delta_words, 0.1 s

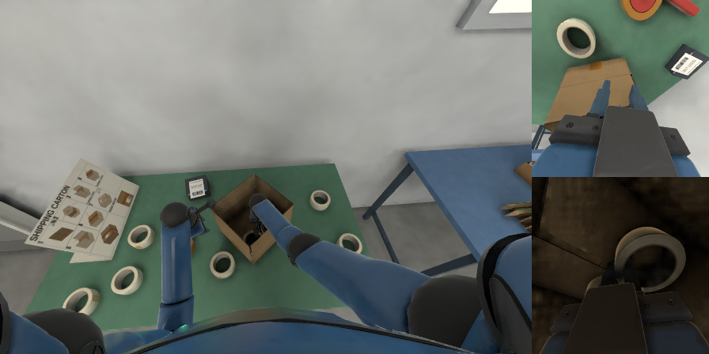R -17 934 410, 6 100 0, 100 -6 2, 17. L -242 721 312, 5 96 27, -48 -22 85, 36. Base. Camera 978, 0 79 61, 100 0 0

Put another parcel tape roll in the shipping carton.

R down 1 tipaway 0 open 19 L right 0
